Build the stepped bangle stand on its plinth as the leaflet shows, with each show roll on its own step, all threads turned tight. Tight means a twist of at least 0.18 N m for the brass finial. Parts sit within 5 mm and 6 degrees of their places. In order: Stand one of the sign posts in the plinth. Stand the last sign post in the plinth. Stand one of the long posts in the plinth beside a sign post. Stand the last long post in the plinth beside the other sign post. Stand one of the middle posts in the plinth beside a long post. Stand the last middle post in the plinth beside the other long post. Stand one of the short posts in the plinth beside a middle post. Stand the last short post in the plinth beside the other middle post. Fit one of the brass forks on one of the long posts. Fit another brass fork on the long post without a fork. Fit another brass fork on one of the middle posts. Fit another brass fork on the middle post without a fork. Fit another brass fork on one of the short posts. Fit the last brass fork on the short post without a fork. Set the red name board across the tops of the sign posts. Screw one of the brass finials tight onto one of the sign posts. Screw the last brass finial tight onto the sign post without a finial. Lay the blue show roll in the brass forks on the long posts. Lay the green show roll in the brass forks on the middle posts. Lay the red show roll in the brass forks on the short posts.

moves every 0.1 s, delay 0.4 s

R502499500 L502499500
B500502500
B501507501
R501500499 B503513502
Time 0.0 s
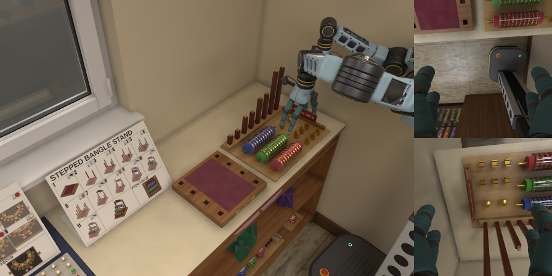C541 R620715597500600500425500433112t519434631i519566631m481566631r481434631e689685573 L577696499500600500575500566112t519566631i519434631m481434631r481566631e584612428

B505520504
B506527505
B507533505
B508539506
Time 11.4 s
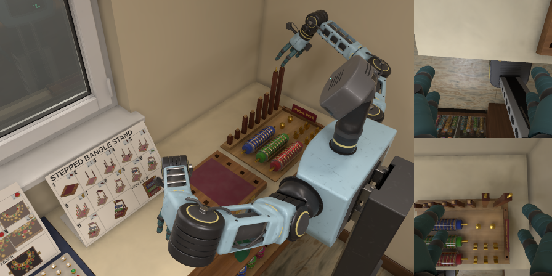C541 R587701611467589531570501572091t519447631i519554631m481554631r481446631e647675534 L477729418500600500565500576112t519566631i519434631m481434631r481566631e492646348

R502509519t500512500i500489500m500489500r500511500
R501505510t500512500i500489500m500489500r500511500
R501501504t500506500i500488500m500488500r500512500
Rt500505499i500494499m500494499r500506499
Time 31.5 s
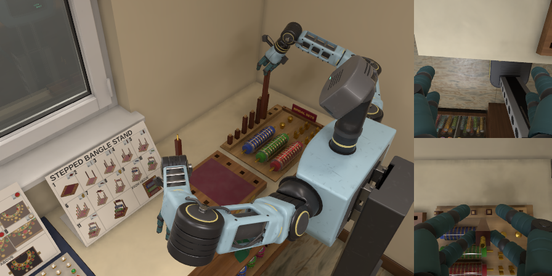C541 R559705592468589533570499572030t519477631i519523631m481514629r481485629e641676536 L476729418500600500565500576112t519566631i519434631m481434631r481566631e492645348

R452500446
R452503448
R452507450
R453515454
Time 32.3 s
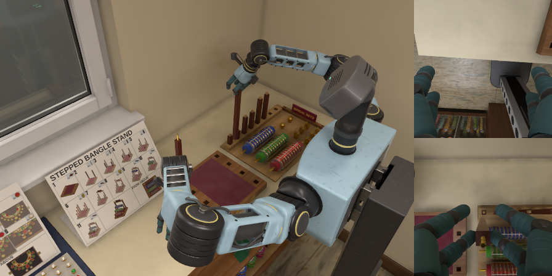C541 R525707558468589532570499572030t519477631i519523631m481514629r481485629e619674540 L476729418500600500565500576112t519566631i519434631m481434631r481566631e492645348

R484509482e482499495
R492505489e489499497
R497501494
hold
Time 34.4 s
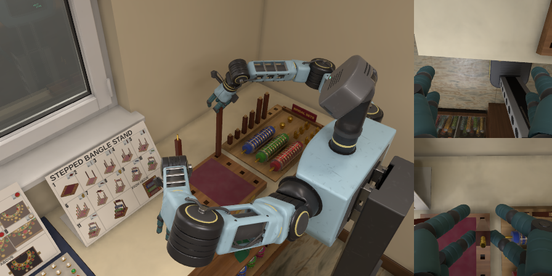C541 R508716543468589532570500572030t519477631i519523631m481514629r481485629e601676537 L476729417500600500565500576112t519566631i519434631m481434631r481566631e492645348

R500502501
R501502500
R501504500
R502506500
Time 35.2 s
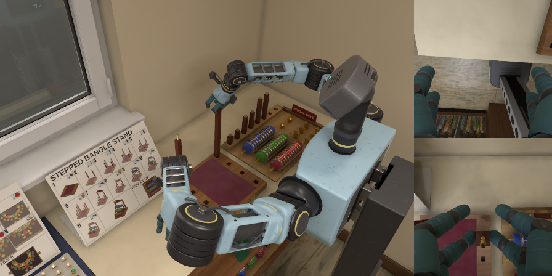C541 R507718544468589532570500572030t519477631i519523631m481514629r481485629e600677537 L476729418500600500565500576112t519566631i519434631m481434631r481566631e492645348

R501509500
hold
R502501500
hold
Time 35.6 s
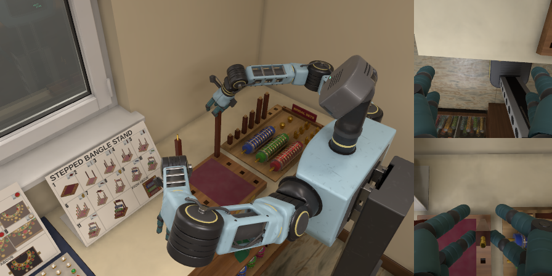C541 R507722544468589532569500572030t519477631i519523631m481514629r481485629e600679537 L476729418500600500565500576112t519566631i519434631m481434631r481566631e492645348

hold
hold
Rm500506499r500493499
Rm500505499r500495499
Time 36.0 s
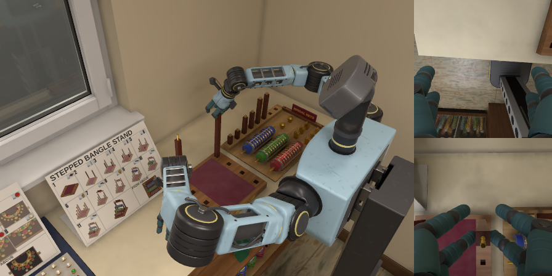C541 R507724544468589532570500572030t519477631i519523631m481514629r481485629e600680537 L476729417500600500565500576112t519566631i519434631m481434631r481566631e492645348

Rm500505498r500495498
Rm500508500r500494500
R501499499m500505502r500496502
Rm500502502r500499502
Rm500500502r500501502
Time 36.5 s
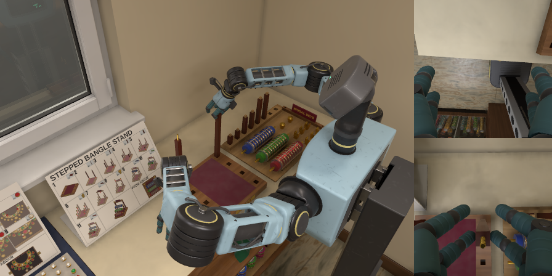C541 R507724544468589532570500572030t519477631i519523631m481517629r481482628e601680537 L476729417500600500565500576112t519566631i519434631m481434631r481566631e492645348

Rr500500502
Rm500500501
hold
hold
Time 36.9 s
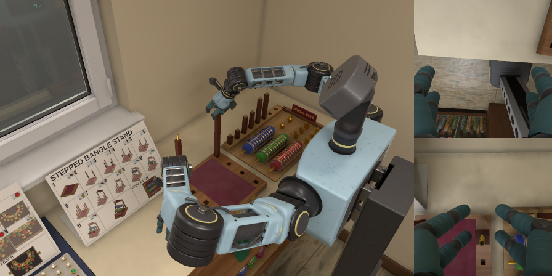C541 R507724544468589532570500572030t519477631i519523631m481523629r481477629e600680537 L476729417500600500565500576112t519566631i519434631m481434631r481566631e492645348

hold
hold
hold
R503488498
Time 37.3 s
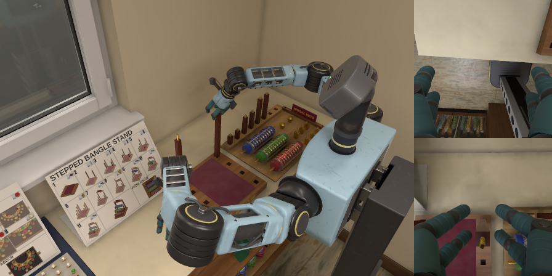C541 R507724544468589532570500572030t519477631i519523631m481523631r481477631e600680537 L476729417500600500565500576112t519566631i519434631m481434631r481566631e492645348

R505475497
R507459495
R511451495
R521455507
R533467522
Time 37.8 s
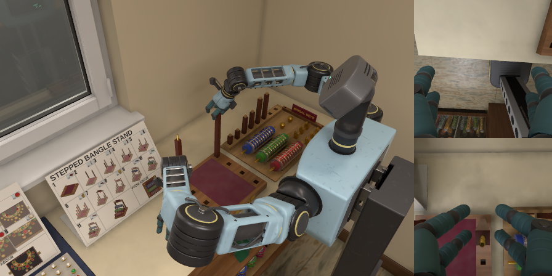C541 R507723543468589532570500572030t519477631i519523631m481523631r481477631e601679537 L476729418500600500565500576112t519566631i519434631m481434631r481566631e492645348

R544484536
R549498545
R550511548500500500500
R549519548
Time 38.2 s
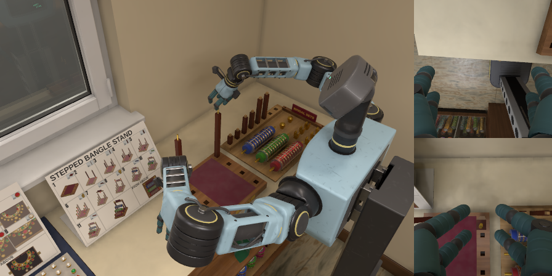C541 R510709543467589532569500572030t519477631i519523631m481523631r481477631e603674537 L476729417500600500565500576112t519566631i519434631m481434631r481566631e492645348

R546526546501501501500
R545529545
R544532544
R544532544501500501500
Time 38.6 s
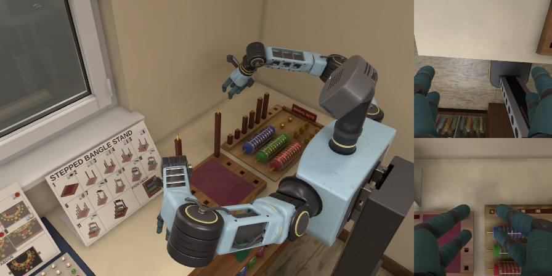C541 R525706556467589532569500572030t519477631i519523631m481523631r481477631e618674540 L476729418500600500565500576112t519566631i519434631m481434631r481566631e492645348

R544533544
R544532544502500501500
R544532544
R544532544502500501500
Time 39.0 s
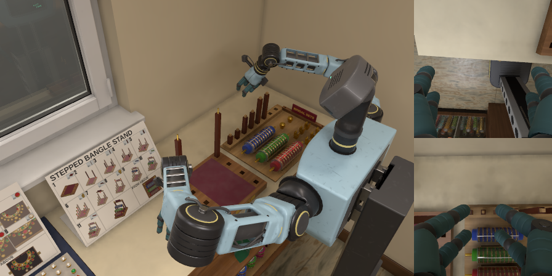C541 R540716571466588532570501572030t519477631i519523631m481523631r481477631e633678538 L476729418500600500565500576112t519566631i519434631m481434631r481566631e492645348

R541531544
R537529542
R529525539501501501500
R521520535
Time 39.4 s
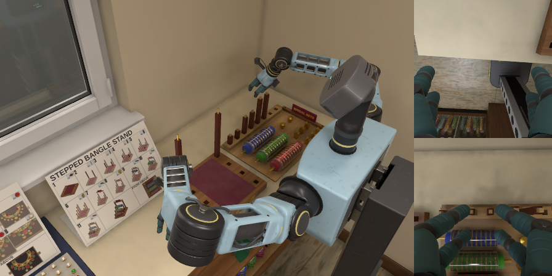C541 R554727586465588533569500572030t519477631i519523631m481523631r481477631e643681536 L477729418500600500565500576112t519566631i519434631m481434631r481566631e492645348

R512514529e489501504
R506509521e486502505
R503504513e491500503
hold
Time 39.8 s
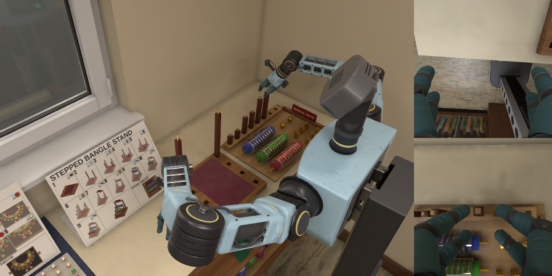C541 R567737601464587534569501572030t519477631i519523631m481523631r481477631e646682534 L477729418500600500565500576112t519566631i519434631m481434631r481566631e492645348

hold
hold
hold
hold
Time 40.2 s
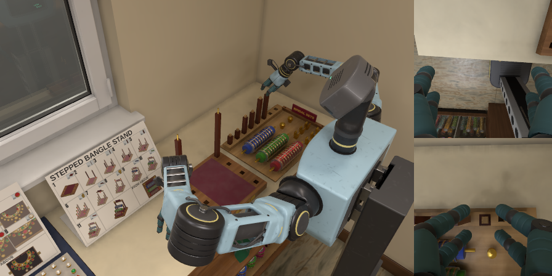C541 R571741610464587534570501572030t519477631i519523631m481523631r481477631e643683535 L476729418500600500565500576112t519566631i519434631m481434631r481566631e492645348

hold
hold
R499499498
hold
R499499498
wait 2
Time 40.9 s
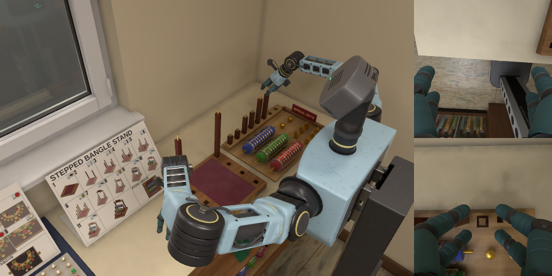C541 R571742610464587535570500571030t519477631i519523631m481523631r481477631e643683536 L476729418500600500565500576112t519566631i519434631m481434631r481566631e492646348

hold
R497507502
R493515506
R491520508501500500500
R492518507
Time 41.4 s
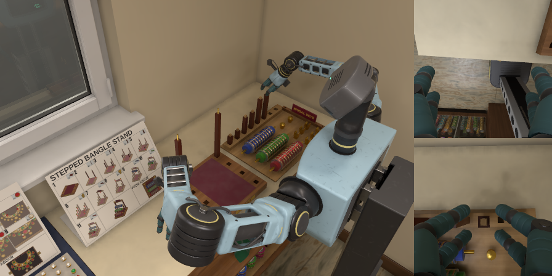C541 R570742610464587535570500571030t519477631i519523631m481523631r481477631e642683536 L476729418500600500565500576112t519566631i519434631m481434631r481566631e492646348

R495512504
hold
hold
hold
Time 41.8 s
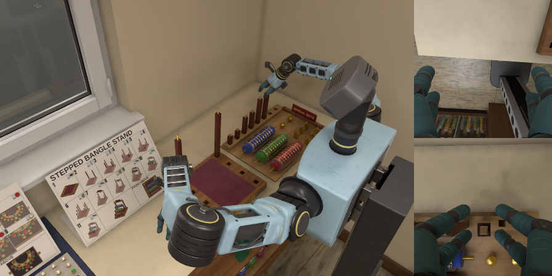C541 R568746612464587535570500571030t519477631i519523631m481523631r481477631e639684537 L476729418500600500565500576112t519566631i519434631m481434631r481566631e492646348

hold
hold
Rm500495501r500506501
Rm500488496r500512496
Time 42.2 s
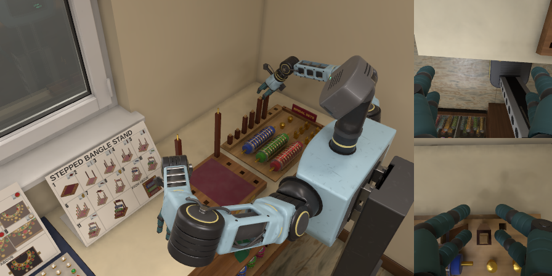C541 R567749613464587535570500571030t519477631i519523631m481523631r481477631e637686537 L477729418500600500565500576112t519566631i519434631m481434631r481566631e492646348

Rm500488496r500512496
Rm500488496r500512496
Rm500488495r500512495
hold
hold
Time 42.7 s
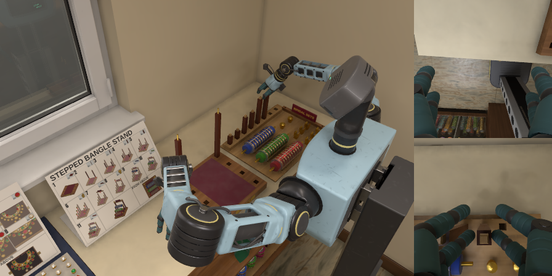C541 R567749613464587535570500571030t519477631i519523631m481516630r481484630e637686537 L476729418500600500565500576112t519566631i519434631m481434631r481566631e492646348

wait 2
R501492499
R501484499
R501474498
R503468495
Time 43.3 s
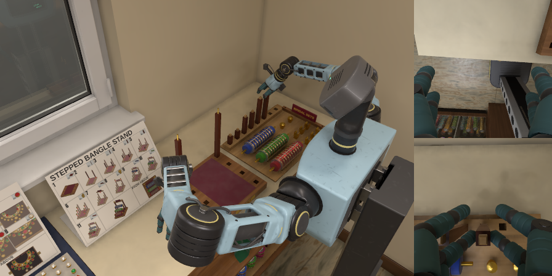C541 R567749613464586535570500571030t519477631i519523631m481515629r481485629e637686537 L476729418500600500565500576112t519566631i519434631m481434631r481566631e492646348

R511464486
R516464476
R511469461500499500500
R500476450
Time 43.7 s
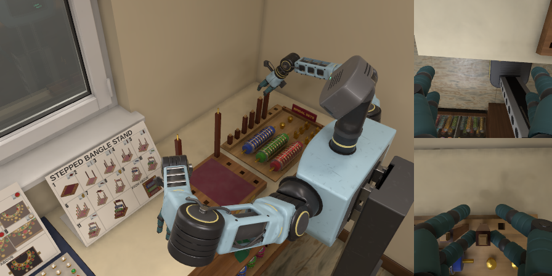C541 R567744613464586535570500571030t519477631i519523631m481515629r481485629e638685537 L476729418500600500565500576112t519566631i519434631m481434631r481566631e492646348

R484485442
R472493440
R464498439
R462500439
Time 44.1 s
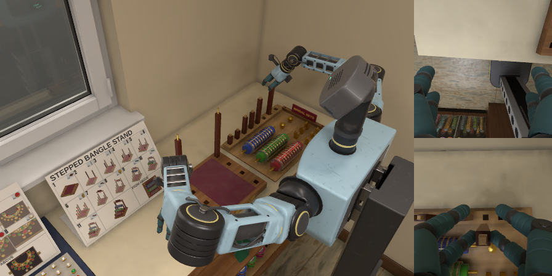C541 R571732604464586536570499572030t519477631i519523631m481515629r481485629e647681534 L477729418500600500565500576112t519566631i519434631m481434631r481566631e492646348

R462499439
R463499439
R463500439e475501510
R463500439
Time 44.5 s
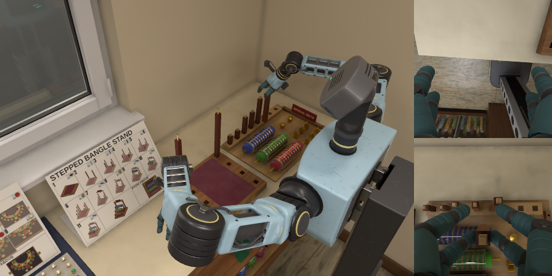C541 R561730585464586536570499572030t519477631i519523631m481515629r481485629e651680532 L476729418500600500565500576112t519566631i519434631m481434631r481566631e492646348

R462500440
R462501441
R460502443
R458504445
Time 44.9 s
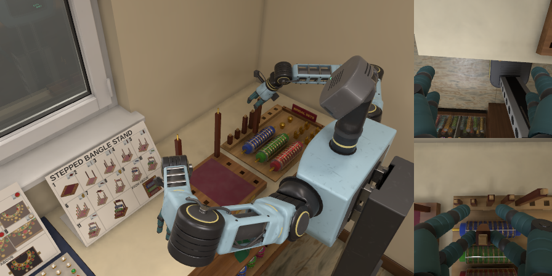C541 R548730565464586536570499572030t519477631i519523631m481515629r481485629e645681535 L477729418500600500565500576112t519566631i519434631m481434631r481566631e492646348

R456506446
R455507447e437506498
R454507448
R454507448
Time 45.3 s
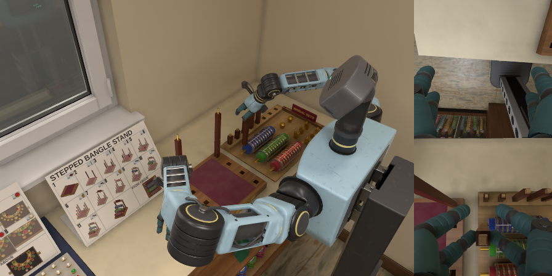C541 R535731546464586536570499572030t519477631i519523631m481515629r481485629e632682538 L476729418500600500565500576112t519566631i519434631m481434631r481566631e492645348

R454507448
R455508448
R455508448
R455508449
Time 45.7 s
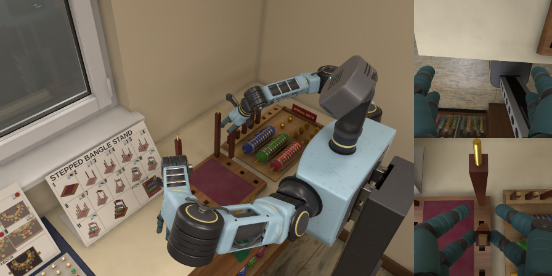C541 R519733529465587535570499572030t519477631i519523631m481515629r481485629e612685539 L476729418500600500565500576112t519566631i519434631m481434631r481566631e492645348

R456507451
R459507454
R465507460499499501500
R471507467
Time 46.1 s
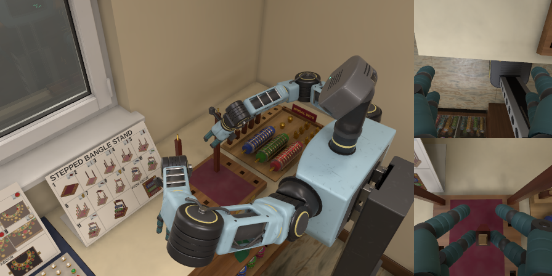C541 R502736512465587535570499572030t519477631i519523631m481515629r481485629e591687532 L476729417500600500565500576112t519566631i519434631m481434631r481566631e492645348

R478506475
R484504483
R492502490
R497501496
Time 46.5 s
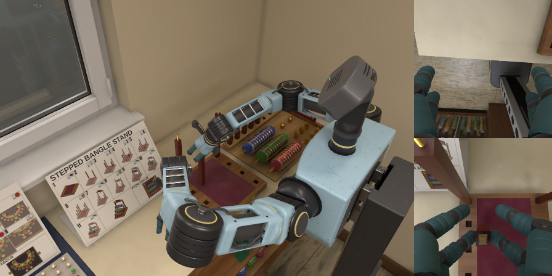C541 R488739497465587535570499572030t519477631i519523631m481515629r481485629e574689520 L476729417500600500565500576112t519566631i519434631m481434631r481566631e492645348

hold
hold
hold
hold
